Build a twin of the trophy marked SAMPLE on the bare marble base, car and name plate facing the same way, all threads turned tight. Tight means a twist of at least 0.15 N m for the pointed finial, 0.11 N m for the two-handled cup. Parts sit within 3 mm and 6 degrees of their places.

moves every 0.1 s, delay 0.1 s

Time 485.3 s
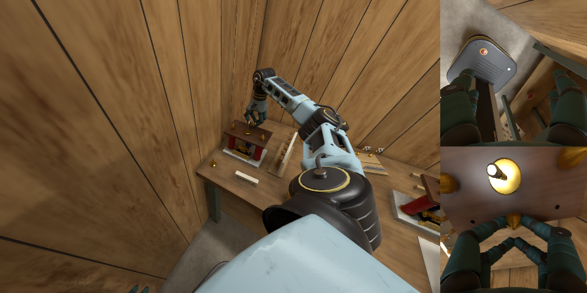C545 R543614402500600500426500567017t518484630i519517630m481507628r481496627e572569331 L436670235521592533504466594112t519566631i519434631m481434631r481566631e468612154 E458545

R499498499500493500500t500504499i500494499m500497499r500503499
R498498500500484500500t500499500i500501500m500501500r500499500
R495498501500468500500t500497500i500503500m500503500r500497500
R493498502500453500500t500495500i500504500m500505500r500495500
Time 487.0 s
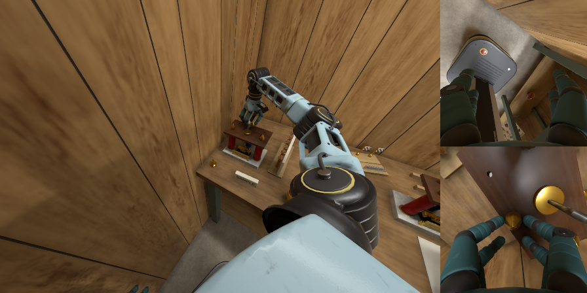C545 R538614403500600500412500453022t518481631i519519631m481519631r481481631e568569333 L436670235521592533504466594112t519566631i519434631m481434631r481566631e468612154 E458545

Rt501498500m500496500r500504500
hold
R501499499500502500500
R501499499500505500500t500503499i500496499m500497499r500503499
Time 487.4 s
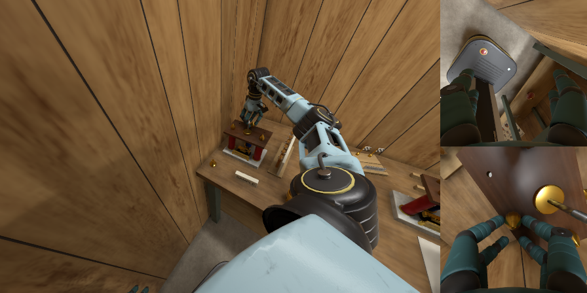C545 R538614403500600500411500454024t519479631i519519631m481515631r481485631e568569333 L436670235521592533504466594112t519566631i519434631m481434631r481566631e468612154 E458545

R502499499500509500500t500509498i500487496m500490496r500510496
R503499500500518500500t500514495i500479491m500482491r500518491
R505499500500530500500t500514494i500478490m500483491r500518491
R507499500500544500500t500514495i500476490m500487494
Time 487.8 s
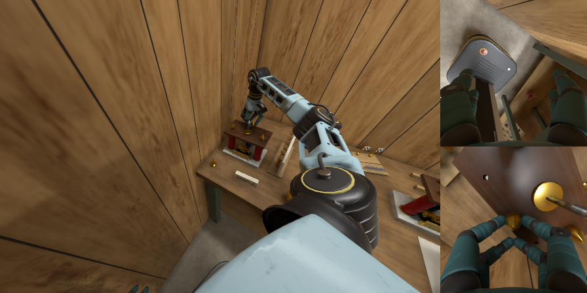C545 R539614403500600500406500466019t519482630i519518631m481506627r481494627e568569333 L436670235521592533504466594112t519566631i519434631m481434631r481566631e468612154 E458545

R509499499500557500500r500512494
R511499497500565500500i500477490
R511499495500570499500
R509498494500559499500
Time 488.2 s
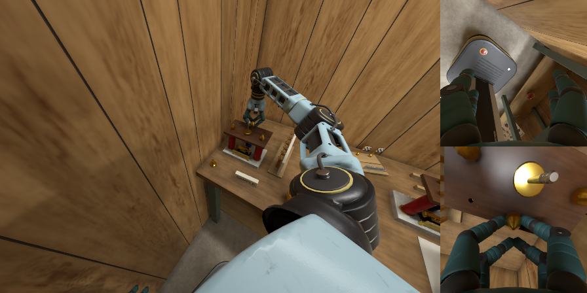C545 R542614403500600500405500530018t519483630i519517631m481505627r481494627e570569332 L436670235521592533504466594112t519566631i519434631m481434631r481566631e468612154 E458545

R506499495500537500500
hold
R501499498
hold
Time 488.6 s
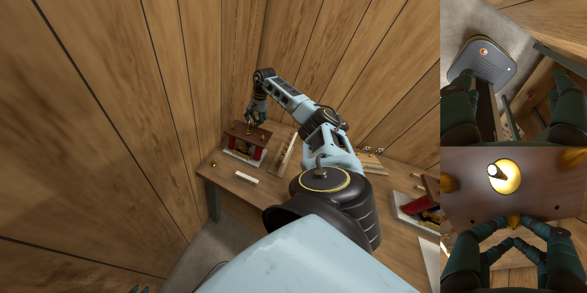C545 R543614402500600500426500567018t519483630i519517631m481505627r481494627e572569331 L436670235521592533504466594112t519566631i519434631m481434631r481566631e468612154 E458545

hold
R500498499500493500500t500507498i500488496m500494497r500506497
R498498500500484500500t500501500i500501500m500499500r500499500
R496499501500467500500t500498500i500502500m500502500r500498500
R493499502500453500500t500496500i500503500m500504500r500496500
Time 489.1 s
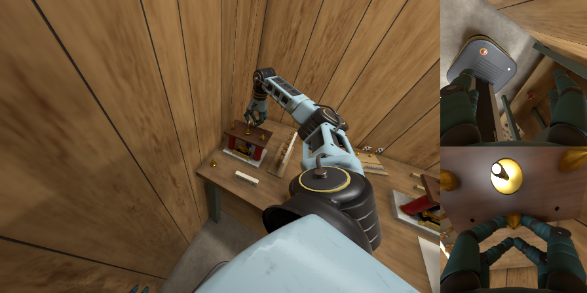C545 R543614402500600500422500562020t519482630i519519631m481506628r481493628e571569332 L436670235521592533504466594112t519566631i519434631m481434631r481566631e468612154 E458545

R491499502500442500500t500494500i500504499m500511501r500491501
R490499500501438500500i500504499m500513502r500488502
R490499499501437500500t500498501i500502500m500512503r500489503
R491499497501440500500m500508502r500492502
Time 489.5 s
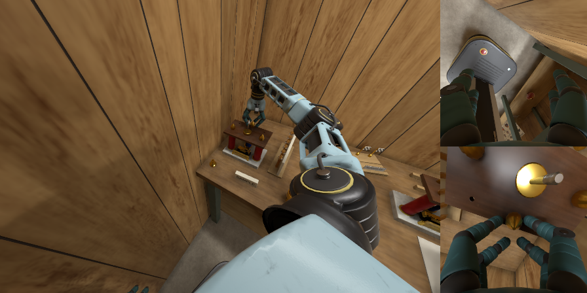C545 R541614403500600499400500508030t519477631i519523631m481514629r481485629e569569333 L436670235521592533504466594112t519566631i519434631m481434631r481566631e468612154 E458545

R493499497500457500500
Rm500503501r500497501
hold
hold
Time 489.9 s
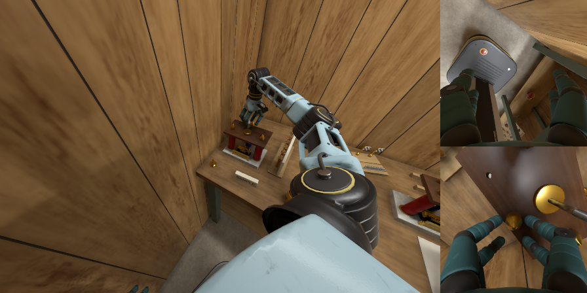C545 R538614403500600500411500454031t519476631i519524631m481522631r481478631e568569333 L436670235521592533504466594112t519566631i519434631m481434631r481566631e468612154 E458545

hold
Rt500507500i500494500m500494500r500506500
Rt500503499i500498499m500498499r500502499
Rt500507497i500490497m500490497r500510497
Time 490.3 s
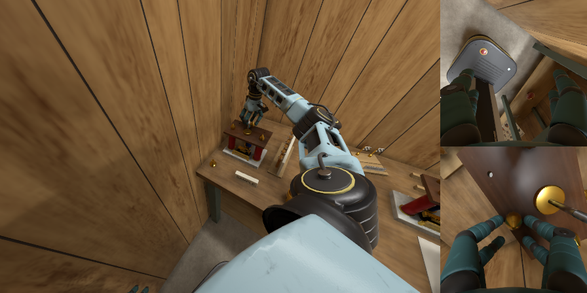C545 R538614403500600499411500453025t519480632i519521631m481521631r481479631e568569333 L436670235521592533504466594112t519566631i519434631m481434631r481566631e468612154 E458545

R500498499501501500500t500506500i500496500m500495500r500505500
R500498499501502500500t500499501i500500501m500497501r500503501
R500498499500503500500i500503501m500498502r500502502
R500499499500506500500t500501499i500499500m500499500r500501500
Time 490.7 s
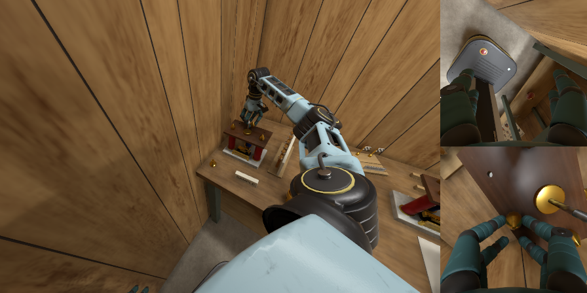C545 R538614403500600500411500455022t519481632i519520631m481516631r481484631e568569333 L436670235521592533504466594112t519566631i519434631m481434631r481566631e468612154 E458545

R501500499500512500500t500509497i500490497m500492497r500508497
R503499500500524500500t500514495i500482493m500484492r500516492
R506499500500537500500t500517493i500478490m500481490r500519490
R508499499500551500500t500516494i500479491m500486493r500514493
